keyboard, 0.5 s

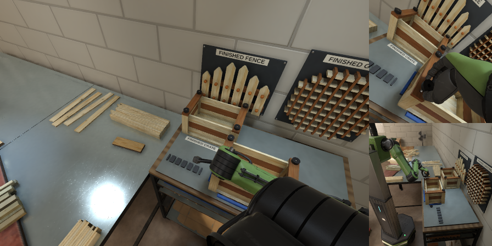R 140 621 351, 1 100 1, 40 -1 92, 23, tips 15 27 124, 25 66 126, 6 63 125, -10 43 56. Base. Head -35 47. Camera 1686, 0 73 68, 100 0 0

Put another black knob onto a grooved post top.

> f11 w1 q1 j1 x15
